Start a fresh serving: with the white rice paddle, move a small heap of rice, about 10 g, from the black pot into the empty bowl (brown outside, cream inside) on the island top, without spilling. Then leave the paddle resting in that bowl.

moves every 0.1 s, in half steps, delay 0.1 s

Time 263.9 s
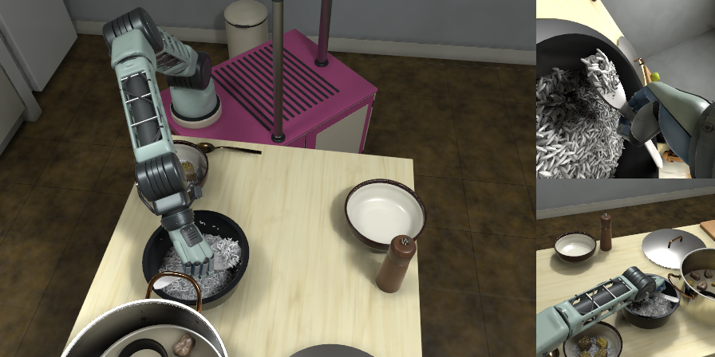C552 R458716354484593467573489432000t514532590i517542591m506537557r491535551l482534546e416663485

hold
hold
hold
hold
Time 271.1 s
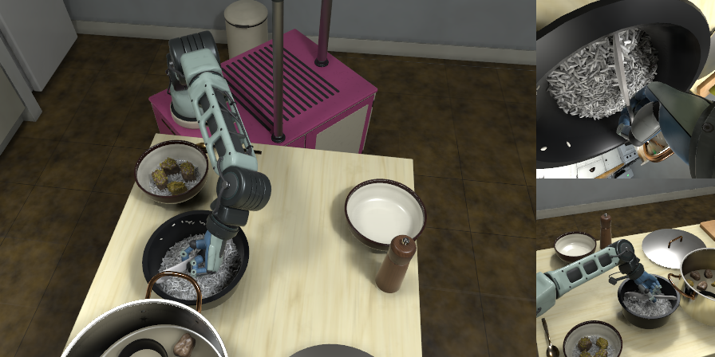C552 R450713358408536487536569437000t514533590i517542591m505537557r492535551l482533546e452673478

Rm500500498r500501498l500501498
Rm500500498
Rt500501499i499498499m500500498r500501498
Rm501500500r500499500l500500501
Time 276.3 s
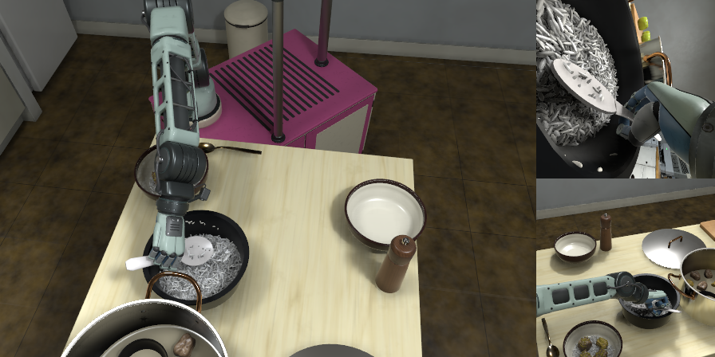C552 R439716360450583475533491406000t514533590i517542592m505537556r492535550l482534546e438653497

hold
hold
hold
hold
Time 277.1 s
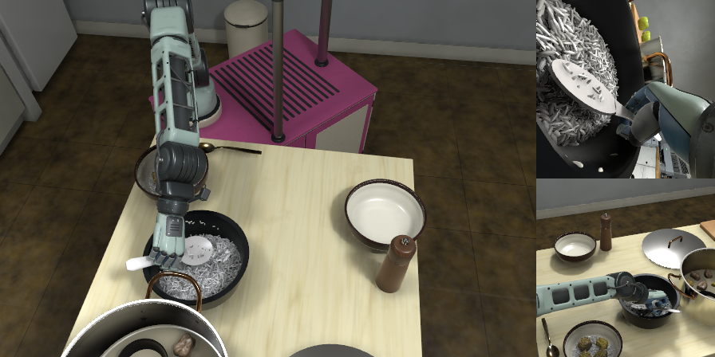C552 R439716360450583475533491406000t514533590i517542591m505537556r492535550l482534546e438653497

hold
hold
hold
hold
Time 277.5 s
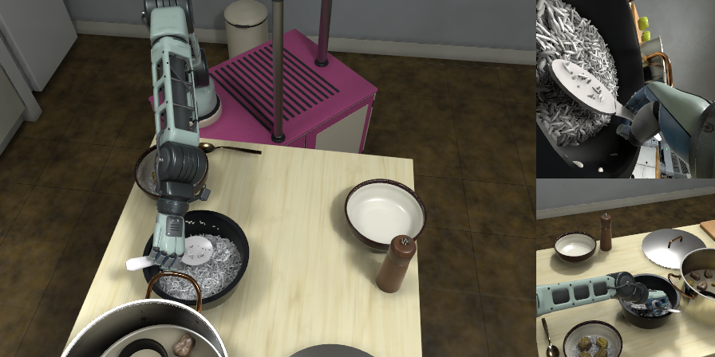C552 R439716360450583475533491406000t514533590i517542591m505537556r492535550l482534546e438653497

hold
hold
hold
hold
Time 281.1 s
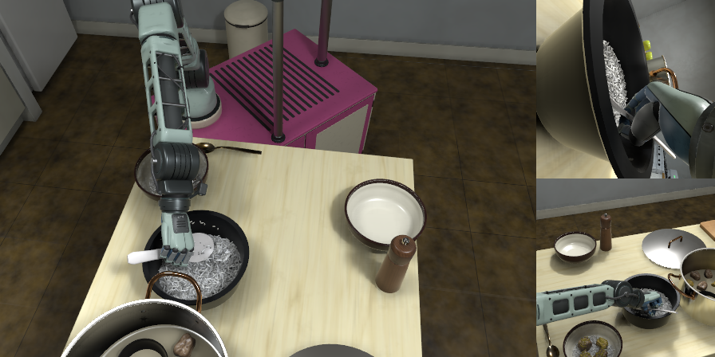C552 R444719362459585466549489414000t514533590i516541591m506538552r492536547l482535542e431652499

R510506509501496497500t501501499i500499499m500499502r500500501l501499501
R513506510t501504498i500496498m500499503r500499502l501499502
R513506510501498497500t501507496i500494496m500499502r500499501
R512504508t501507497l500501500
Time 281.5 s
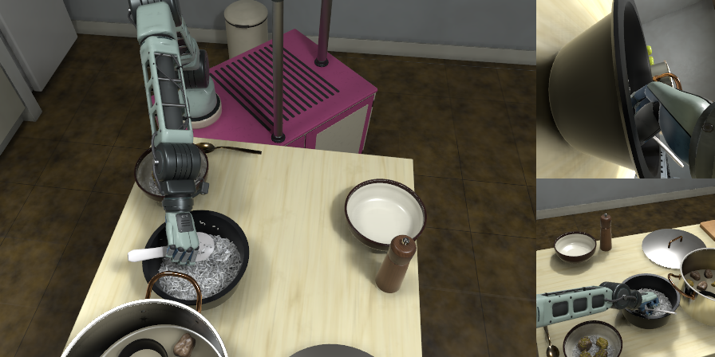C552 R446721364462585464552488416000t514533590i517541591m506538553r492536548l482535543e430651500

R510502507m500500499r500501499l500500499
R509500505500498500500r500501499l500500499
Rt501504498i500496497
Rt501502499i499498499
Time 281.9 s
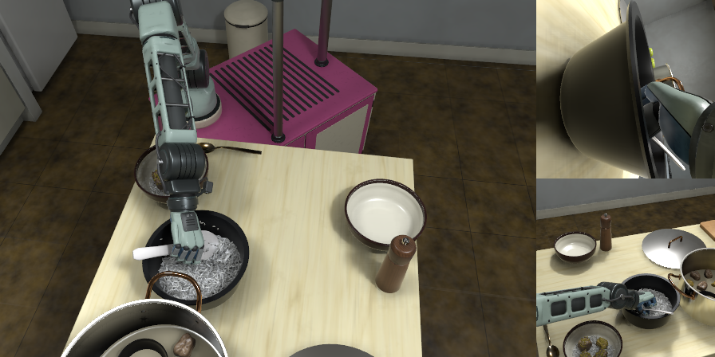C552 R449722365463586464553488416000t514533590i517541591m506538553r492536548l482535543e430651500

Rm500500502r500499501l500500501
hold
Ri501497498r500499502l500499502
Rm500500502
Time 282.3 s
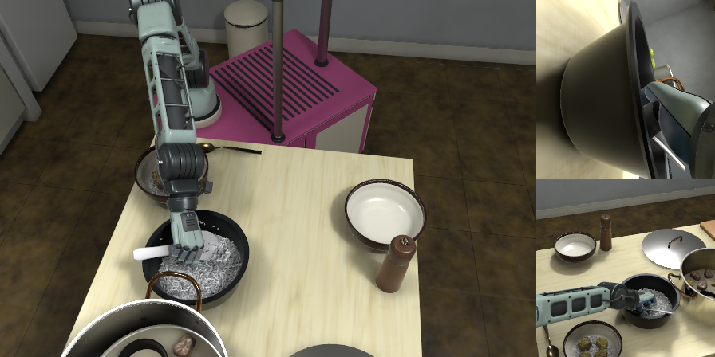C552 R449722365463586464553488416000t514533590i516542592m506537554r492536548l482535543e430651500

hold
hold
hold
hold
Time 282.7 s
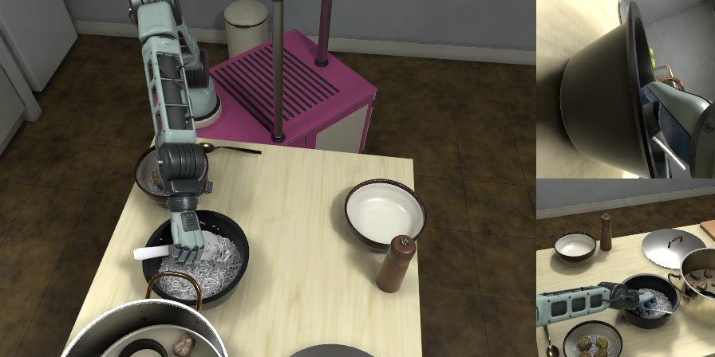C552 R449722365463586464554488416000t514533590i517542591m506538556r492535550l482534545e430651500

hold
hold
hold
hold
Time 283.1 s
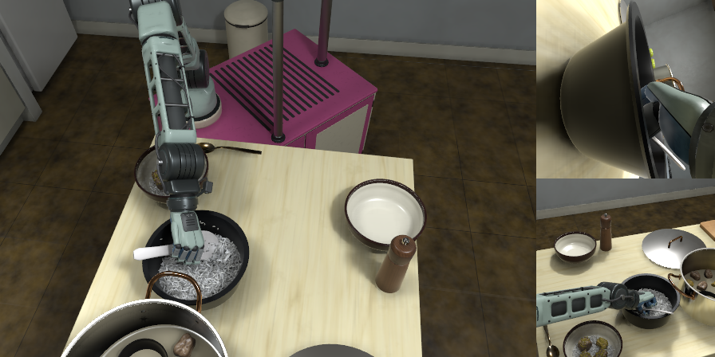C552 R449722365463586464554488416000t514533590i517542591m506538556r492535550l482534545e430651500

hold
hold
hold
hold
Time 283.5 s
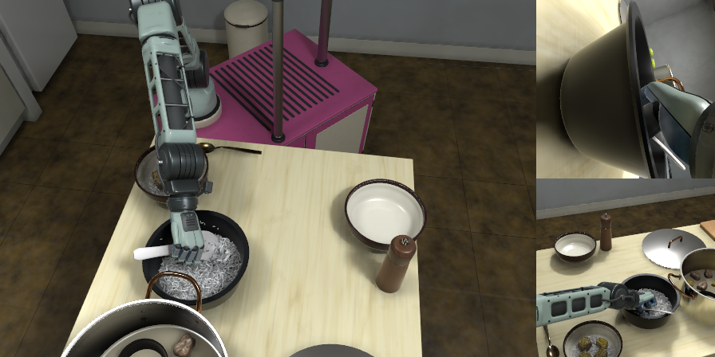C552 R449722365463586464554488416000t514533590i517542591m506538556r492535550l482534545e430651500

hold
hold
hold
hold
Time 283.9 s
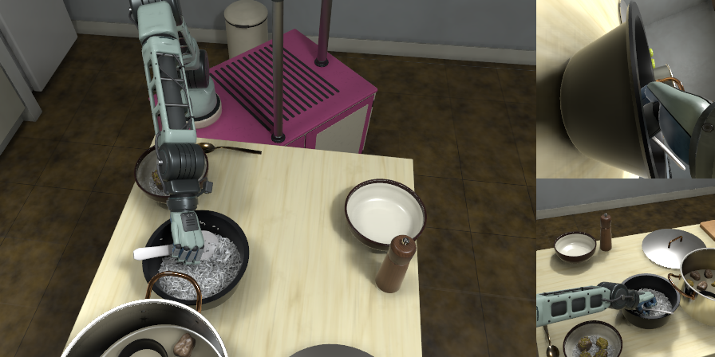C552 R449722365463586464554488416000t514533590i517542591m506538556r492535550l482534545e430651500

hold
hold
hold
hold
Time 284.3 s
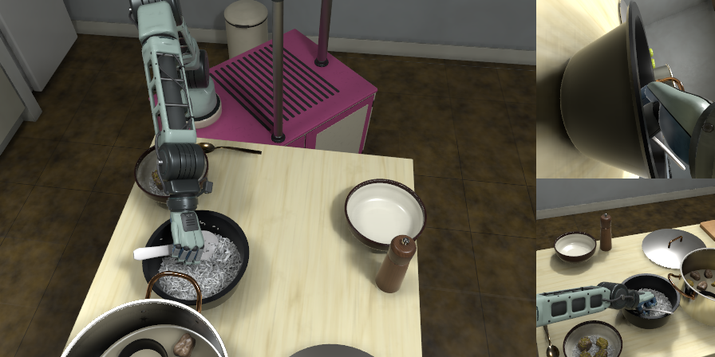C552 R449722365463586464554488416000t514533590i517542591m506538556r492535550l482534545e430651500

hold
hold
hold
hold
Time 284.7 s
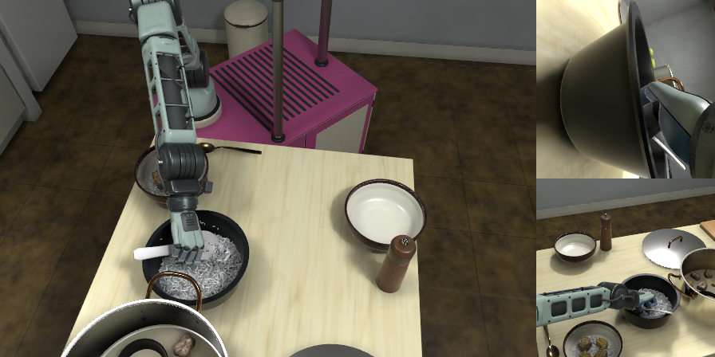C552 R449722365463586464554488416000t514533590i517542591m506538556r492535550l482534545e430651500

hold
hold
hold
hold
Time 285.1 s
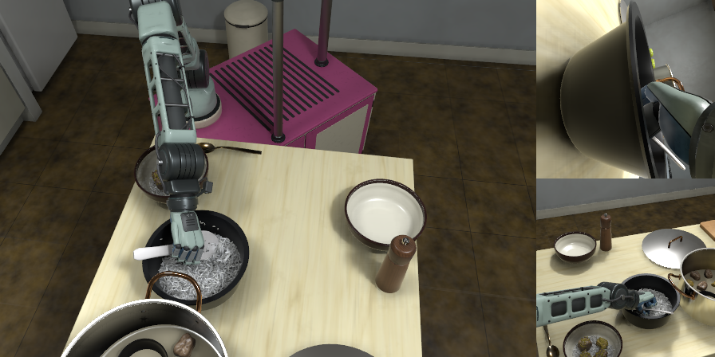C552 R449722365463586464554488416000t514533590i517542591m506538556r492535550l482534545e430651500

hold
hold
hold
hold
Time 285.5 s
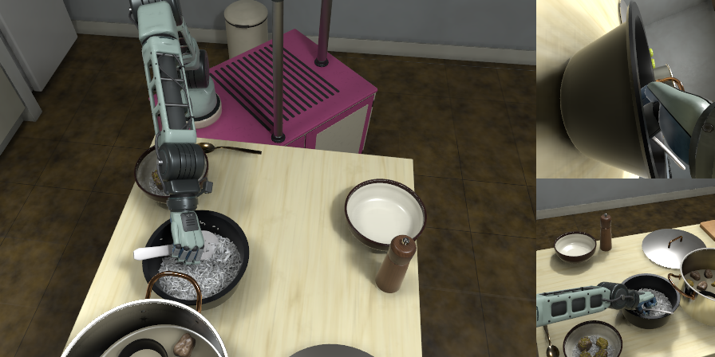C552 R449722365463586464554488416000t514533590i517542591m506538556r492535550l482534545e430651500

hold
hold
hold
hold
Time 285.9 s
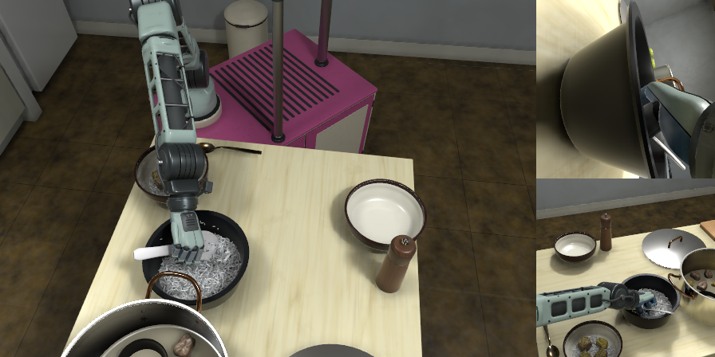C552 R449722365463586464554488416000t514533590i517542591m506538556r492535550l482534545e430651500

hold
R498494501497498499500
R495492498496498500500
R492492497494496501500t501503498l501500500
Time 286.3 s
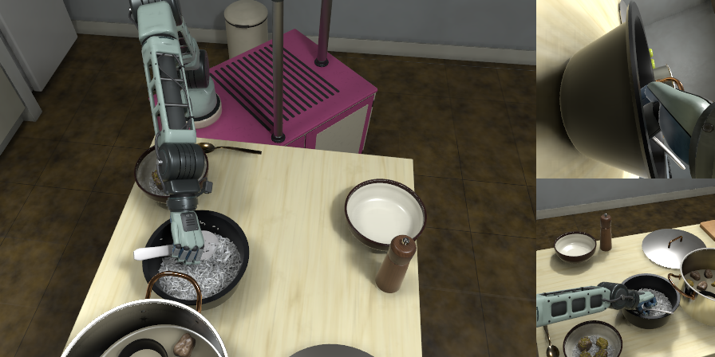C552 R448722365464586463554487417000t514533590i517542591m506538556r492535550l482534545e430651500

R494490496494494501500t501504498i500497498m500500499
R492490497494496501500t501505498i500496497r500501499l500501499
R494490496494496501500i500495497m500500498r500501498l500501499
R494488496494494501500t501506497m500500498l500501498
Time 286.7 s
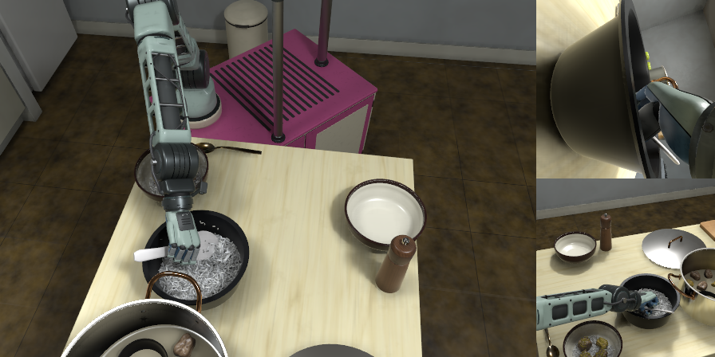C552 R447721363464584459557484419000t514533590i516542591m506538556r492535550l482534545e428651500

R491488495494494501500t501506497i501494497m500500498
R493490494496494500500t501504498i501496498m500500498r500501498l500501498
R495490493496494500500t501502499i500498499m500500499r500500499l501500500
R495490493497492499500t501501499i500499499m500500502r500499501l500499501
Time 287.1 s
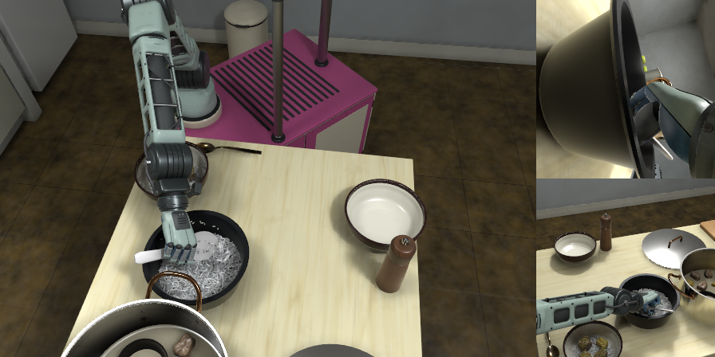C552 R445719362466582454560481422000t514533590i517541591m506538553r492536548l482535543e425651500

R495490493497492499500i500499499r500499503l500499503
R492490492497494497500m500499503
R497488493497492497500i500499499m500499502
R495490493497492499500r500500501
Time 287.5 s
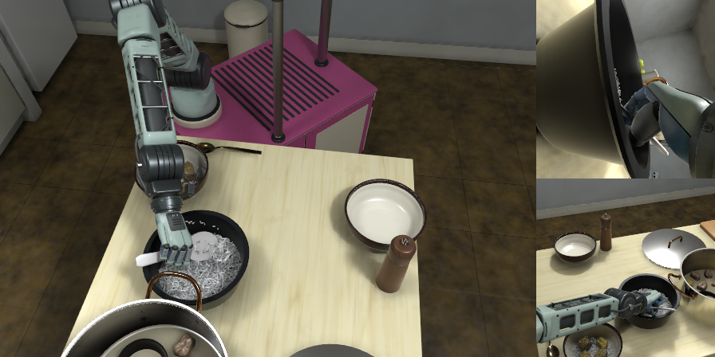C552 R444717359470581450564479426000t514532590i517542591m506537555r492535549l482534545e418652499

R495490493497492499500m500500501
R496490495497494497500
R497490497497496497500
R499494498
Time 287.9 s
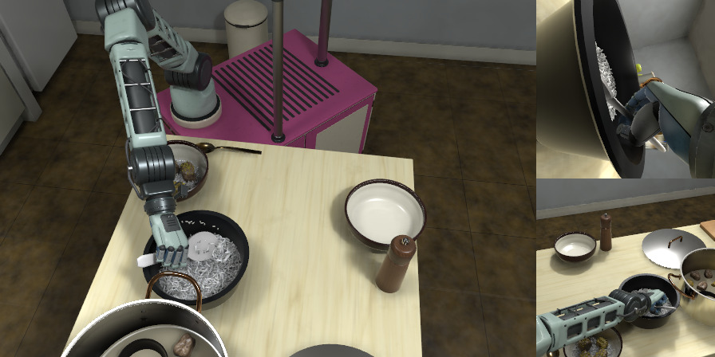C552 R443716357474581447568476430000t514533590i517542591m506537557r492535550l482534545e411654497

hold
hold
Rl501499501
hold
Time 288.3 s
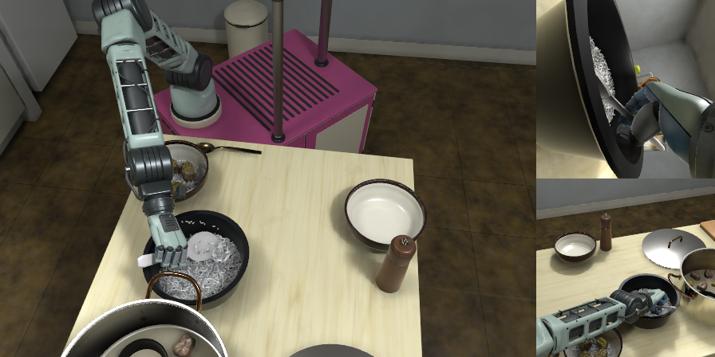C552 R443715357475580446568475431000t514533590i517542591m506537557r492535550l482534545e410655497

hold
hold
hold
hold
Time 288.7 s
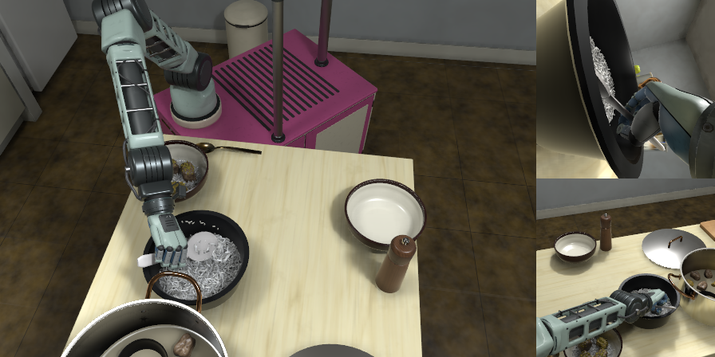C552 R443715357475580446568475431000t514533590i517542591m506537557r492535550l482533546e410655497

hold
hold
Ri500498499
hold
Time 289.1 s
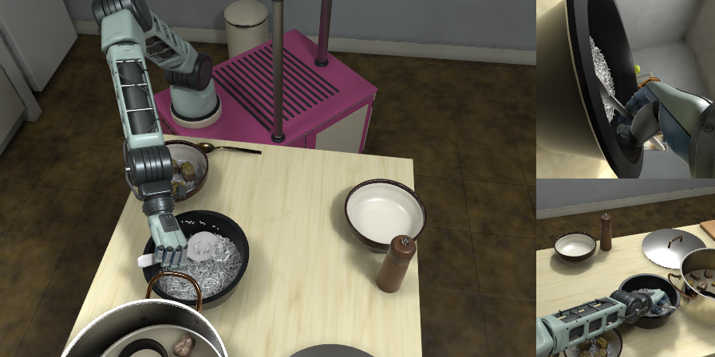C552 R443715357475580446568475431000t514533590i517542591m506537557r492535550l482533546e410655497

Rt500502499
hold
hold
hold
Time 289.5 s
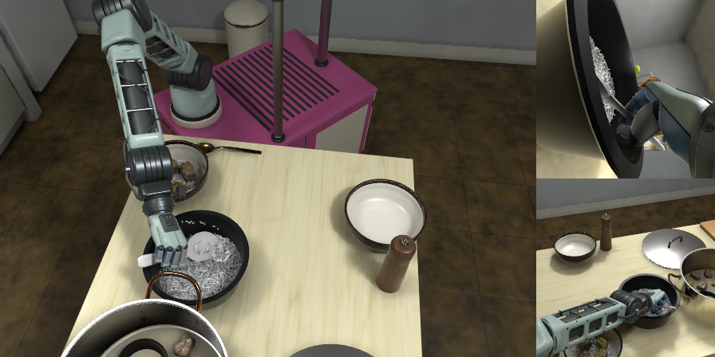C552 R443715357475580446568475431000t514533590i516542591m506537557r492535550l482533546e410655497

hold
hold
hold
hold
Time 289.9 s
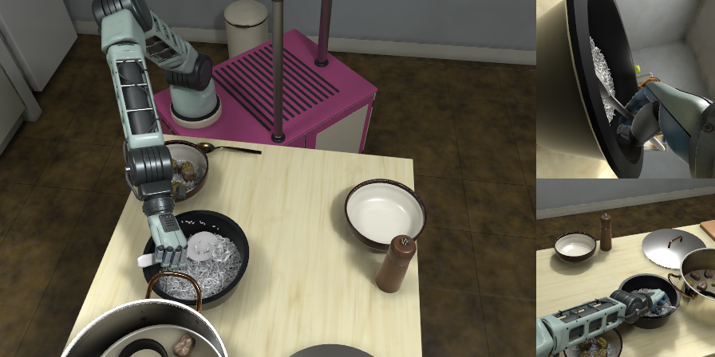C552 R443715357475580446568475431000t514533590i516542591m506537557r492535550l482533546e410655497

hold
hold
hold
hold
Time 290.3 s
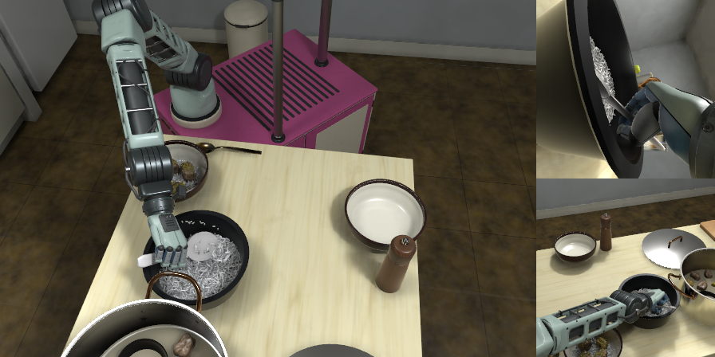C552 R443715357475580446568475431000t514533590i516542591m506537557r492535550l482533546e410655497

hold
hold
hold
hold
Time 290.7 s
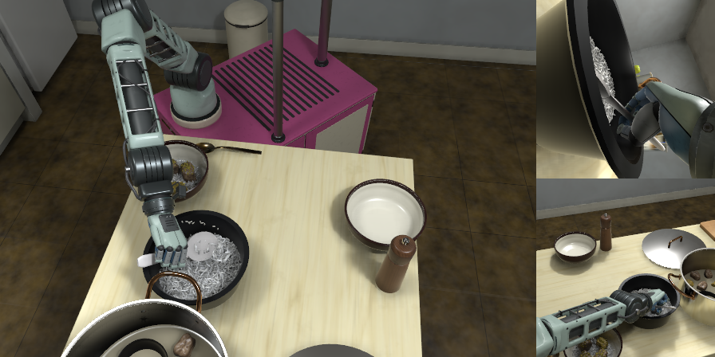C552 R443715357475580446568475431000t514533590i516542591m506537557r492535550l482533546e410655497

hold
hold
hold
hold
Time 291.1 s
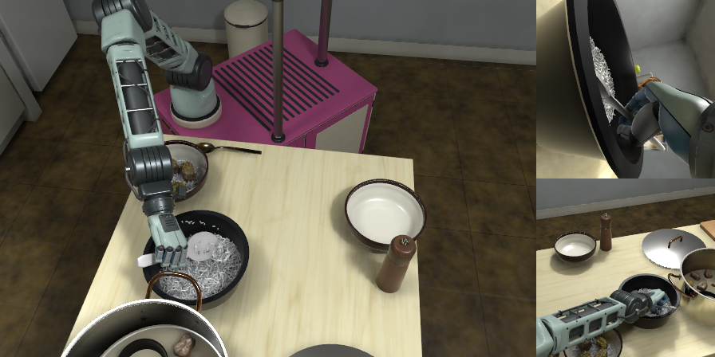C552 R443715357475580446568475431000t514533590i516542591m506537557r492535550l482533546e410655497

hold
hold
hold
hold
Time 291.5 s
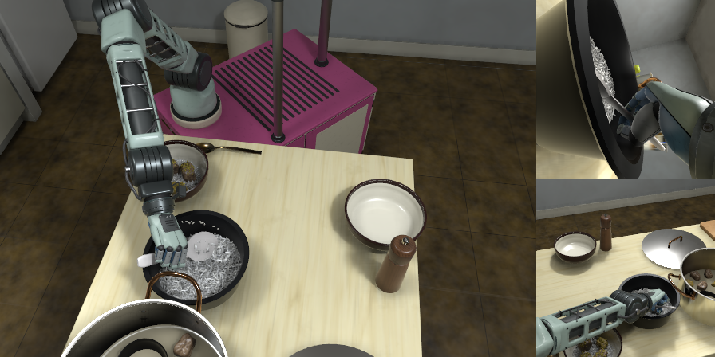C552 R443715357475580446568475431000t514533590i516542591m506537557r492535550l482533546e410655497

hold
hold
hold
hold
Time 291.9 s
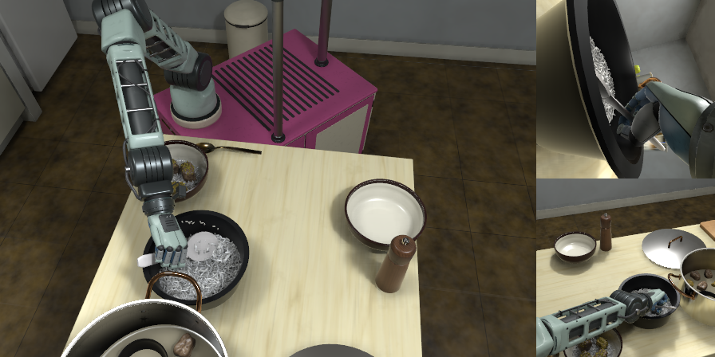C552 R443715357475580446568475431000t514533590i516542591m506537557r492535550l482533546e410655497

hold
hold
hold
R501498502506502508500
